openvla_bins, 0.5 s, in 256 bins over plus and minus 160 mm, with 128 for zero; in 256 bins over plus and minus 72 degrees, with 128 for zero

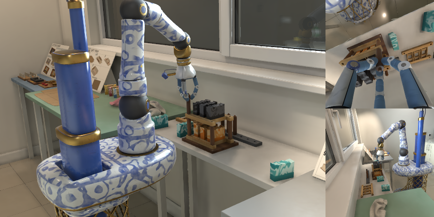R 111 -50 1699, 13 93 34, 30 -36 88, 11, tips 0 -13 146, 11 6 146, -13 7 146. Base. Camera 627, -5 -96 -27

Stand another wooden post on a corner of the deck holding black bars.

128 130 129 128 128 128 29 128 106 140 154 143 148 104 144 147 128 128 128
